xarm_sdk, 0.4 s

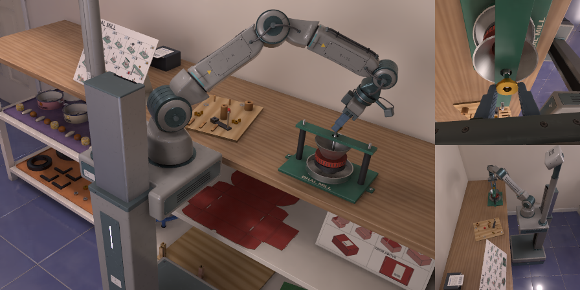R 424 -392 192, -9 46 -89, -99 -17 1, 32. Base. Camera -876 -844 929, 69 49 -53, 60 -80 4
arm.set_servo_cartesian([423.9, -391.6, 191.7, 179.6, 27.7, -80.4])
arm.set_gripper_position(250)
base.move(0.0, 0.0, 0.0)

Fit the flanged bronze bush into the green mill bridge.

arm.set_servo_cartesian([424.1, -391.7, 187.8, 179.6, 27.7, -80.4])
arm.set_gripper_position(2)
base.move(0.1, 0.0, 0.0)
